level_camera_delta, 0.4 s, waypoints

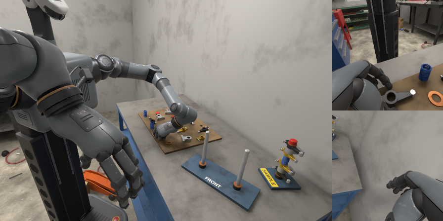R -96 255 249, 0 100 0, 90 0 -44, 96, tips 17 -13 122, 29 106 123, 6 107 125, -18 107 121. L -7 560 832, -10 87 49, 93 -9 35, 22, tips 17 -20 124, 26 -73 125, 6 -44 75, -13 -40 67. Base. Camera 586, 1 44 90, 100 -3 0

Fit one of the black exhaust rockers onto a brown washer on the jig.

R500500500 L500500500500500500490t500493500i500507500m500499500r500500500 B500500500
